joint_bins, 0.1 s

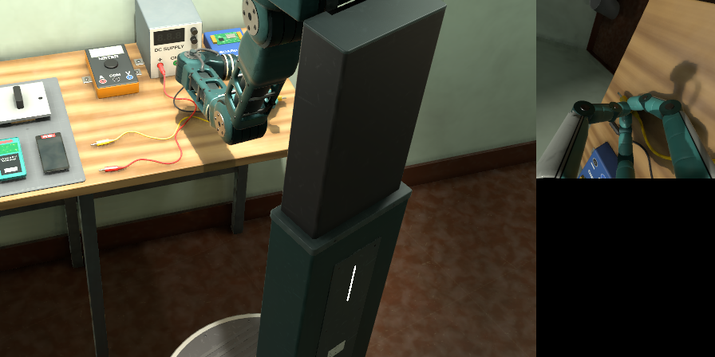R joints 14 14 70 -82 -95 -79, 376 -290 37, -19 -65 -74, 31 67 -67, 0, tips 0 -1 143, 10 6 148, -10 6 148. Torso joints 691. Base. Camera -767 811 1311, 51 -50 -70, -64 -76 8

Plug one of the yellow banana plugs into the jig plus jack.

134 133 137 147 122 128 20 128 128 128 128 128 128 128 128 128 128 128 128 128
